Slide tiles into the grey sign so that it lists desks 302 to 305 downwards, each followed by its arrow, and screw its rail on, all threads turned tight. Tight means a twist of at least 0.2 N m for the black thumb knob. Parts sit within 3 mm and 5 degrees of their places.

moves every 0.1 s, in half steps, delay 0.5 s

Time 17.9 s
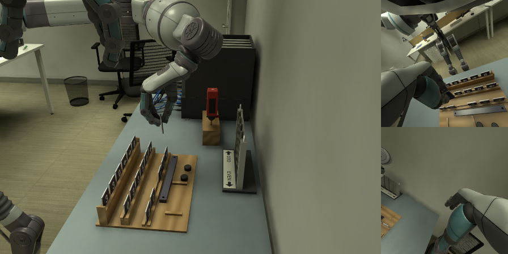C529 R461526346500600500600500494119t521486652i530630654m506630655e334468289 L481599444500600500596500528000t521452653i529432655m506431654e444534536

L531498519498462499500
L529502521498462499500
L529502521498462499500
L529500521498462499500e481498533
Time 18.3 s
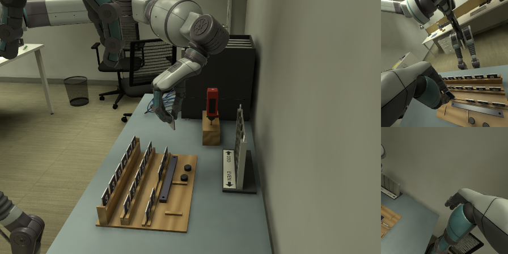C529 R461526346500600500600500493119t521486652i530630654m506630655e334468289 L486599448500600499586501551000t521452653i529432655m506431654e442535541

L529500521498462499500e483494532
L529498521498462499500e483494532
L528500520498464499500e482498529
L529498521498462499500e482496529
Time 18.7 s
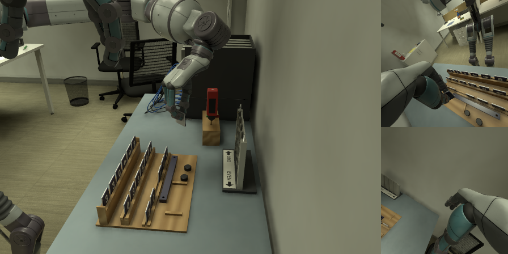C529 R461526346500600500600500493119t521486652i530630654m506630655e334468289 L493599452501600499568501573000t521452653i529432655m506431654e438535548

L529498521498462499500e483494527
L528504522498462499500e483496527
L529498521498462499500e482492526
L529498521498462499500e484494523
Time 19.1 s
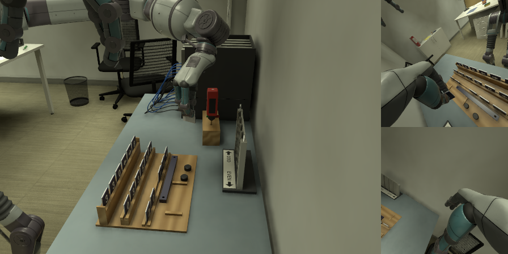C529 R461526346500600500600500493119t521486652i530630654m506630655e334468289 L500599457501600499542501591000t521452653i529432655m506431654e434534556

L528502520498462499500e480492525
L528502520498462499500e482488522
L529498521498462499500e483486520
L529500521498464499500e485486518
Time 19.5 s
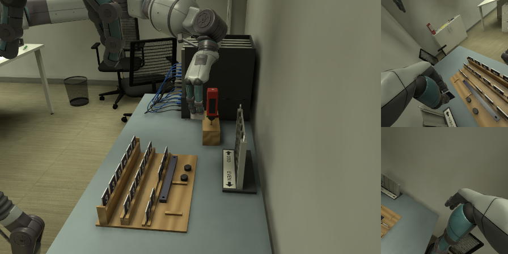C529 R461525346500600500600500494119t521486652i530630654m506630655e334468289 L507599462502600498514501599000t521452653i529432655m506431654e430533561

L529500521498464499500e487484515
L529498521498462499500e488480514
L528498520500462497500e490478510
L528502520500462497500e493478507
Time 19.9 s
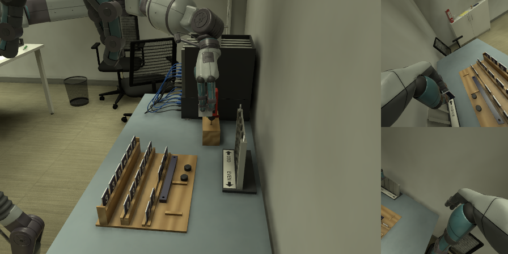C529 R461525346500600500600500493119t521486652i530630654m506630655e334468289 L512599466502600498489502599000t521452653i529432655m506431654e428531564

L529498518498462499500e492472504
L528500520498462499500
L531498519500462497500
L528502520500462500500
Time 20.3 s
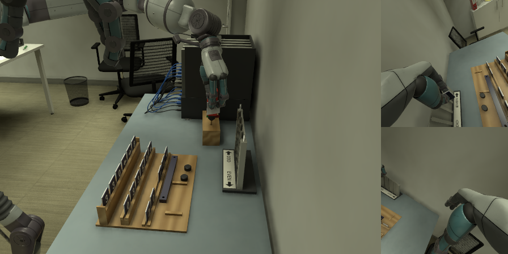C529 R461526346500600500600500493119t521486652i530630654m506630655e334468289 L519599470502600498462503592000t521452653i529432655m506431654e425528567

L529500518500462500500e502468490
L531500519501462498500e502462487
L531500519500462497500e503464485
L528498520498462499500
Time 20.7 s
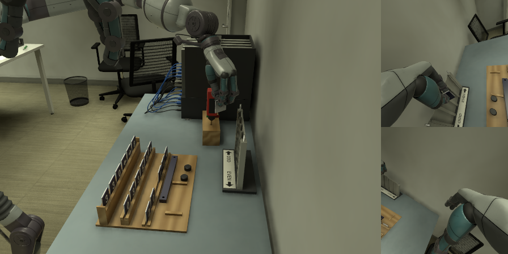C529 R461525346500600500600500493119t521486652i530630654m506630655e334468289 L525599474503600498437504578000t521452653i529432655m506431654e424522568

L528500520500462500500
L529502521500462500500
L531504519501462498500e512506486
L529506518501464498500e511518491
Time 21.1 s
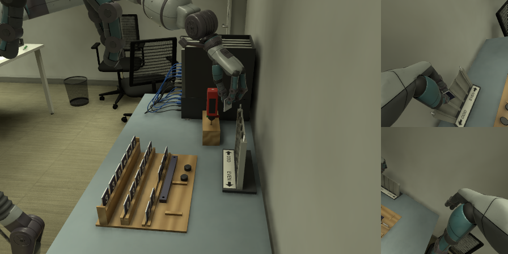C529 R461526346500600500600500493119t521486652i530630654m506630655e334468289 L532599479504600498416504554000t521452653i529432655m506431654e424514565

L525512517500468500500e512510486
L521516515500472500500e514508483
L514522508501482498500e512510486
L505528503503492500500e509512491
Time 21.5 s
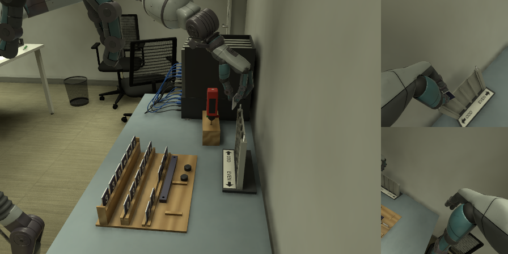C529 R461526346500600500600500493119t521486652i530630654m506630655e334468289 L538599484504600498404504528000t521452653i529432655m506431654e426512562

L503514502e503502495
L500508500
hold
hold
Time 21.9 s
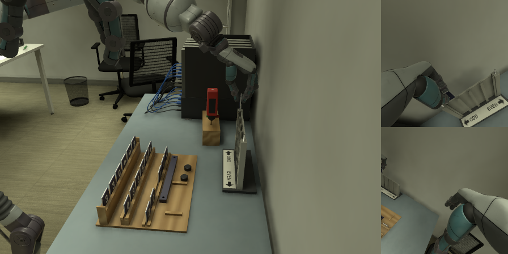C529 R461526346500600500600500493119t521486652i530630654m506630655e334468289 L543602486504600499401504509000t521452653i529432655m506431654e428514560

L500500500
hold
Lt502487495m501505497
L503506502497496500500
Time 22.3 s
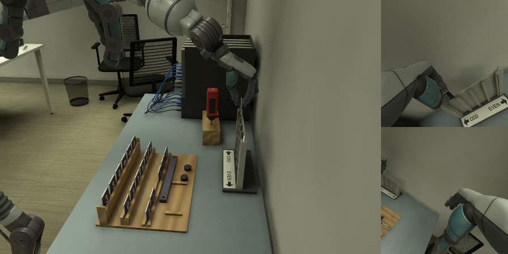C529 R461526346500600500600500493119t521486652i530630654m506630655e334468289 L543605487504600500400504508000t521452653i529432655m506431654e429516559

L505510503496492499500
L504514501
L503512500
L500514500
L498516499
L498518499
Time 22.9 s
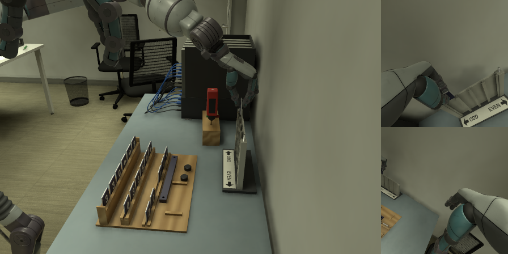C529 R461526346500600500600500493119t521486652i530630654m506630655e334468289 L544606487504600498400504505000t521453653i529433655m506431653e430517559

L500516500
L502514501
L500510500
hold
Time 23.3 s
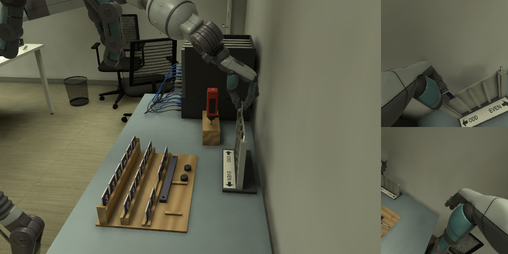C529 R461526346500600500600500493119t521486652i530630654m506630655e334468289 L544609487505600498400505504000t521453653i529433655m506431653e430518559

hold
hold
Lt501493498i500505498m500502499
L500502500t499500500i500501500m500501500
